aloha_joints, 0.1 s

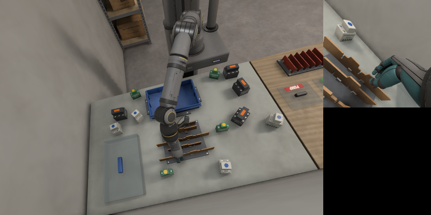R joints 21 57 -10 60 42 35 -53, 640 -224 75, 0 0 -100, 100 -1 0, 10, tips 13 28 105, 18 51 105, 4 50 105. Torso joints 536. Base. Camera 781 -211 773, -48 -5 -87, 19 97 -17
[0.365, 0.995, -0.179, 1.052, 0.734, 0.606, -0.919, 0.12, 0.013, 0.028, 0.105, 0.018, 0.051, 0.105, 0.004, 0.050, 0.105, 0.536, 0.000, 0.000, 0.000]

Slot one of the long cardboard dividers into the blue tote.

[0.374, 1.017, -0.162, 1.054, 0.743, 0.581, -0.939, 0.01, 0.013, 0.033, 0.105, 0.018, 0.047, 0.105, 0.004, 0.045, 0.105, 0.536, 0.000, 0.000, 0.000]
